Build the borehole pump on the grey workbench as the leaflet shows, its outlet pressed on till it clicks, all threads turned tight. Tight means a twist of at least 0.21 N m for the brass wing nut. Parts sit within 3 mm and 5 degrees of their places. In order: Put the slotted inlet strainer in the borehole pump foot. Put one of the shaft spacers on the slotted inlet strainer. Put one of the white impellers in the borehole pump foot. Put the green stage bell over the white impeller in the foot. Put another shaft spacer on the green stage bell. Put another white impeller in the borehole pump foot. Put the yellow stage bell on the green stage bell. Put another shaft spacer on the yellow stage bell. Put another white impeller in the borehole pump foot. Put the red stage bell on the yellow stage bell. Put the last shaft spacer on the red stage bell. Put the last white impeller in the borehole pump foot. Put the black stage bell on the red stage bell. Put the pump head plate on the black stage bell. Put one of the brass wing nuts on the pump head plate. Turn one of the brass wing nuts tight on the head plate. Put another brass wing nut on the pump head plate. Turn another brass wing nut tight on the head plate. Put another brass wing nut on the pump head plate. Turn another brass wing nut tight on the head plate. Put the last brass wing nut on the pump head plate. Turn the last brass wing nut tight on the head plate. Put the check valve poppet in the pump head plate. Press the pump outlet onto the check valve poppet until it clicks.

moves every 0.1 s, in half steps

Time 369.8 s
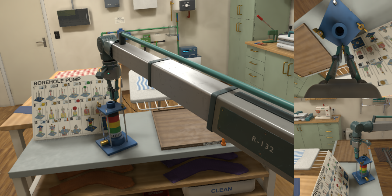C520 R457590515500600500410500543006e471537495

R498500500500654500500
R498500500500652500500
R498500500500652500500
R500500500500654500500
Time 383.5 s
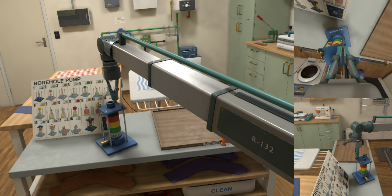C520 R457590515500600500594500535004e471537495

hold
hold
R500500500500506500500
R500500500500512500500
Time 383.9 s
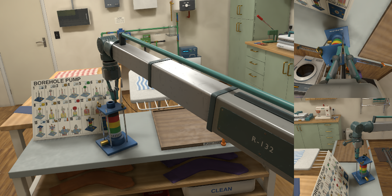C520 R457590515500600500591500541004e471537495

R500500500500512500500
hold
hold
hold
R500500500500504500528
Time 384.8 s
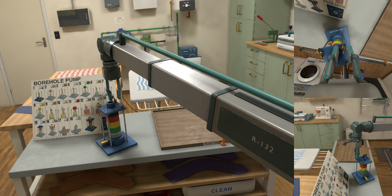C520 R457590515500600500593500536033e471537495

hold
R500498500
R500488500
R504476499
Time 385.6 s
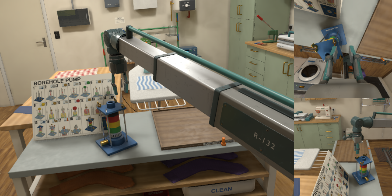C520 R468584516500600500594500533034e478532495

R626510533500514500500
R625524549500516500500
R618534562500516500500
R614538569500516500500
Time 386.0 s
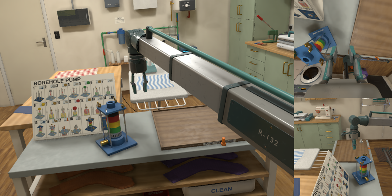C520 R488587524500600500597500524034e497534500

R612540571500516500500
R611540573500516500500
R611540573500514500500
R611542573500514498500
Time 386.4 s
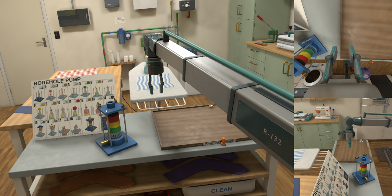C520 R507594536499600500599501516034e513540511

R611542573500514498500
R611540573500516498500
R611540573500516500500
R611540573500516500500
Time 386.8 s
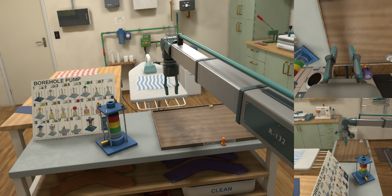C520 R525601548500600500600500507034e529546523

R611540573500514500500
R611540573500514500500
R611542573500514500500
R611542573500516500500
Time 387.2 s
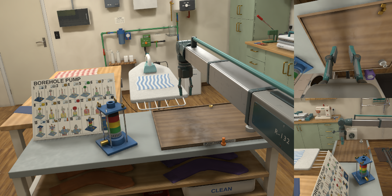C520 R544608560499600500600501498034e546552534

R611540573500516498500
R611540573500516498500
R609540572500514498500
R609542572500514500500
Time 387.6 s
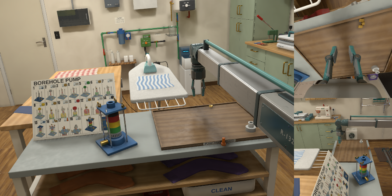C520 R562615572500600499599500490034e562558546

R604538569500514500500
R593534561502512500500
R574526546502510500500
R551518531
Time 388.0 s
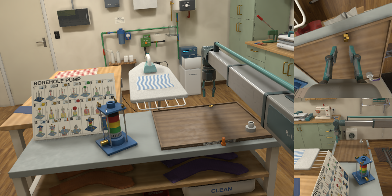C520 R577620582499600500599501483034e577563556

R527510518500504500500
R511504508
hold
hold
hold
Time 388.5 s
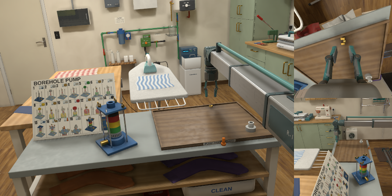C520 R580621583499600500598500482034e580565559

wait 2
R498512498500498498494
R498528498500496498500
R499550496500494500500
R501562496500492500500
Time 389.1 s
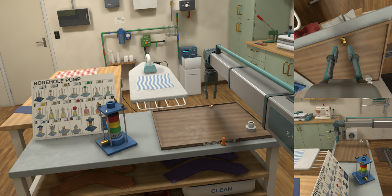C520 R579625583500600500599500483028e580568558

R501562496
R500554498
R500544500
R500534500
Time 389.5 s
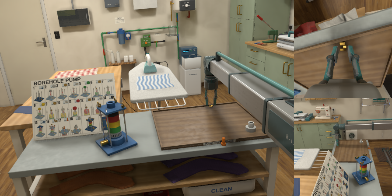C520 R580634583500600500599500486028e580576558

R500524500
hold
hold
hold
R500500500500500500486
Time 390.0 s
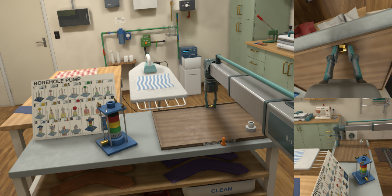C520 R580637583500600500599500486028e580579558

hold
hold
hold
hold
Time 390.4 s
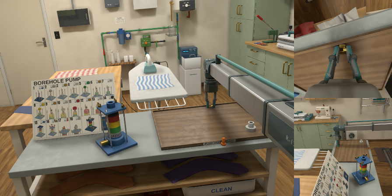C520 R580637583500600500599500486020e580579558

hold
R500498500500500500492
hold
hold
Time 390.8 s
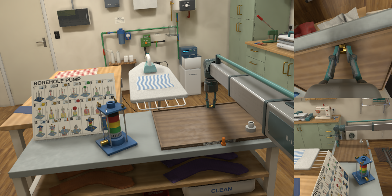C520 R580637583500600500599500486019e580579558

hold
R500490498
R502478492
R504472470
R509476447
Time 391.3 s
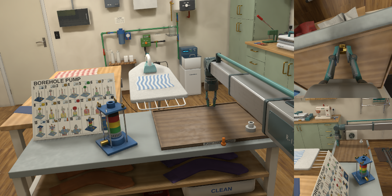C520 R580634581500600500599500486019e580576556

R511492439
R510508445
R507522465
R504528482
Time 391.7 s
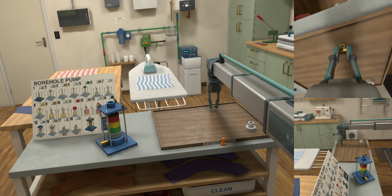C520 R581634572500600500599500486019e581577547

hold
hold
R500504500
hold
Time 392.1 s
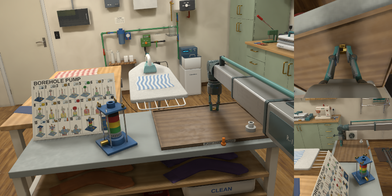C520 R581637571500600500599500486019e582579546

hold
hold
R500498500500500500510
hold
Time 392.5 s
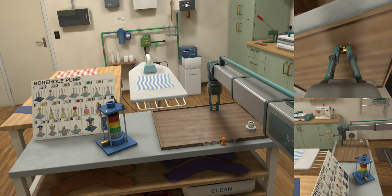C520 R581637571500600500599500486020e582579546

hold
hold
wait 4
R500500500500500500517
hold
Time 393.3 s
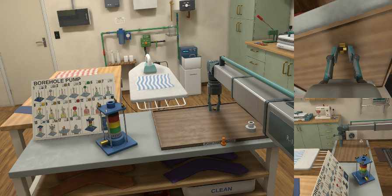C520 R581637571500600500599500486030e582579546

hold
hold
hold
hold
R500500500500496500500
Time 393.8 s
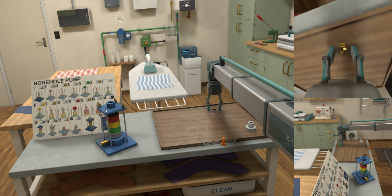C520 R581637571500600500599500486047e582579546

R500496500500488500500
R500490500500470500500
R500482500500452500500
R502478502500434500500
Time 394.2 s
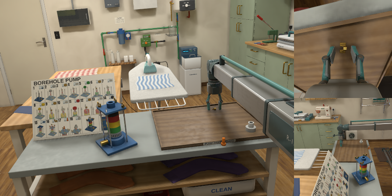C520 R581635571500600500600500500047e582578546

R502474502500424500500
R502472502500418500500
R500472502500416500500
R500470502500414500500
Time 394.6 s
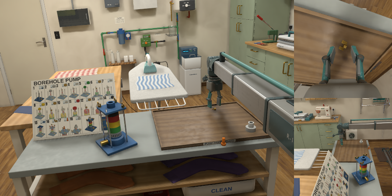C520 R582631572500600500590500543046e582574547

R502470502500414500500
R502470500500414500500
R502472500500414500500
R500472500500416500500
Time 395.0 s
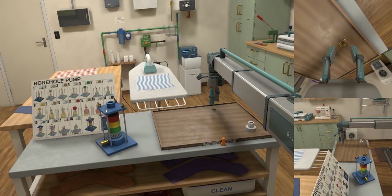C520 R582626572500600500559500581046e582569547

R500474502500420500500
R500476502500432500500
R502482502500448500500
R502488500500466500500
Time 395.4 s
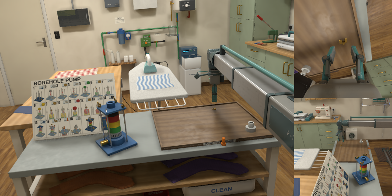C520 R582622572500600500521500598046e582566547

hold
R500498500
hold
hold
hold
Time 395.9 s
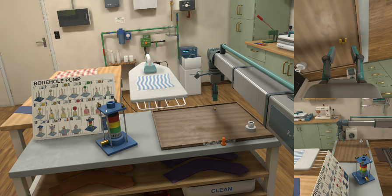C520 R582621572500600500514500599046e582565547

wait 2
R500512500
R500526500500502500500
R500548502500506500500
R498562502500508500500
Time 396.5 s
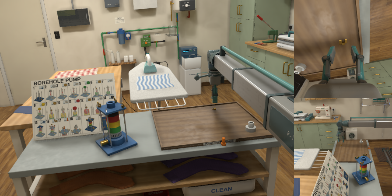C520 R582625572500600500515500599046e582568547

R498564502
R498556500
R500544500
R500534500
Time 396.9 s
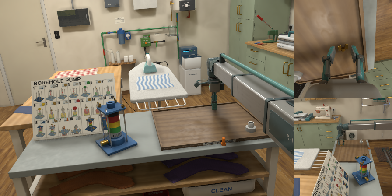C520 R582634572500600500518500598047e582577547

R500524500
hold
hold
hold
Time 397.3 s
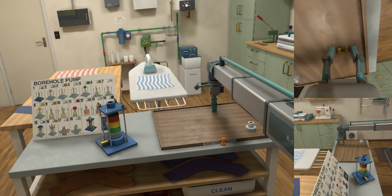C520 R582637572500600500518500598047e582579547

R500500500500500500479
hold
hold
hold
hold
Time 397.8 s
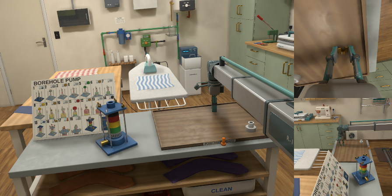C520 R582637572500600500518500598031e582579547

hold
hold
R500500500500500500492
hold
hold
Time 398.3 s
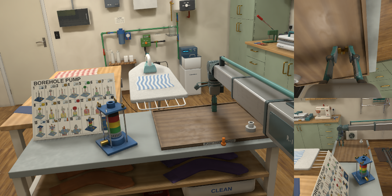C520 R582637572500600500518500598030e582579547

hold
hold
R500488500
R500472500
R493442494
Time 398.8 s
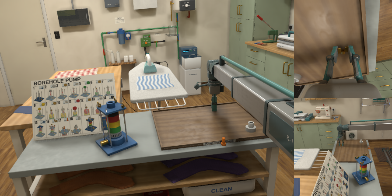C520 R582636572500600500518500598030e582578547

R481420484502502500500
R454414464513510507500
R430422442524516513500
R409440426531522517500
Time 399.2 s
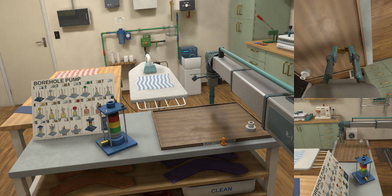C520 R576623568497600506522495597030e578566539

R401452418533522519500
R397458415532522521500
R395462415532522523500
R395460415530522523500
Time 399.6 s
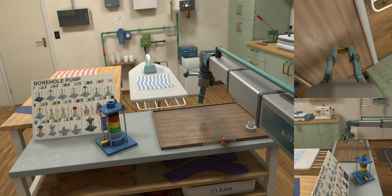C520 R559615554488596525536480591030e568562515

R395460415530520523500
R397460415530520525500
R396460413529520527500
R396460413529520529500
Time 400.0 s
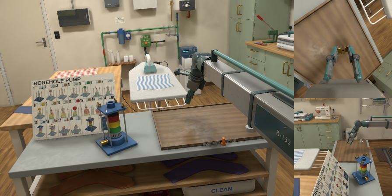C520 R542608540480588543549471582030e557560491

R396460413529518529500
R396460413529518529500
R398460413529516529500
R398460413528516531500
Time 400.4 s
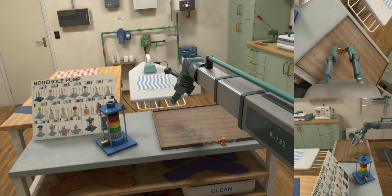C520 R524602525472576559563467571030e546560467

R395460415526514530500
R396460413526514532500
R396458413526514532500
R396458413526512534500
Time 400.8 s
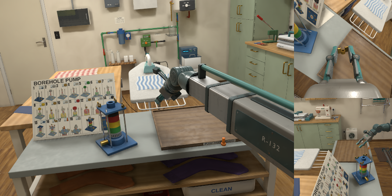C520 R507595511466560573574469560030e535562447

R396458413526510534500
R396458413526510534500
R397460415526510534500
R398464421525508536500
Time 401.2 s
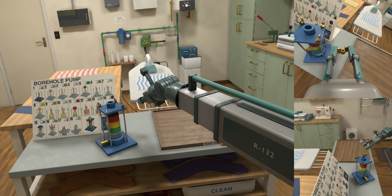C520 R489588497462541583583476550030e524565428

R400470430523506536500
R403482445522504533500
R410492463520504531500
R415502476519502528500
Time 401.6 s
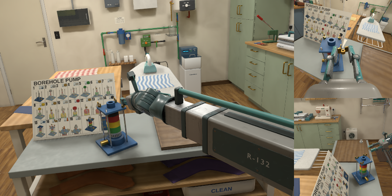C520 R473584487459523588588486544030e512571417

R417508487517502526500
R417516497517502524500
R419520505517500524500
R430522510514500521500
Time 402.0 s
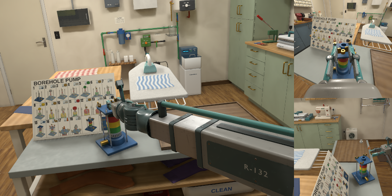C520 R461586485458510590590493543030e500580416

R447516511511498517500
R466510505506498511500
R485504503
hold
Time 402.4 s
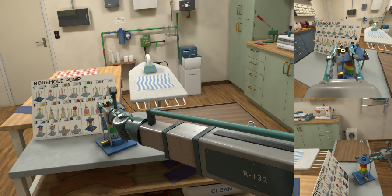C520 R453589487457501590590499543030e494586418

hold
hold
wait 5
R500504502
R500508502
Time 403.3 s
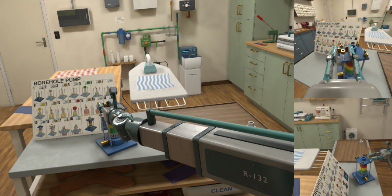C520 R453589487457500590590500543030e494586418

R500512502
R500514502
R500514500
R500514500500502500500
